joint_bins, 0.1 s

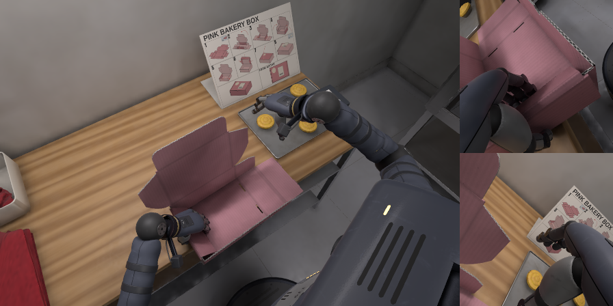R joints 39 45 -22 127 41 -94 35, 520 -230 1055, 17 2 -99, 98 13 17, 96, tips 15 -12 123, 20 104 125, 4 106 126, -13 107 121, -28 104 102. L joints 23 32 -37 108 64 -83 -47, 416 108 822, 0 8 -100, 1 100 8, 41, tips 16 -20 123, 21 -78 124, 4 -74 124, -13 -77 122, -27 -80 109. Torso joints 712. Base. Camera 132 154 1728, 45 -29 -84, -54 -84 0

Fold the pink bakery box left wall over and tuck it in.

128 128 128 128 128 128 128 255 128 128 128 128 128 128 128 128 128 128 128 128 128 128 128 128 129 129 128 129 128 127 111 128 128 128 128 128 128 128 128 128 128 127 128 128 128 128 128 128 128 128
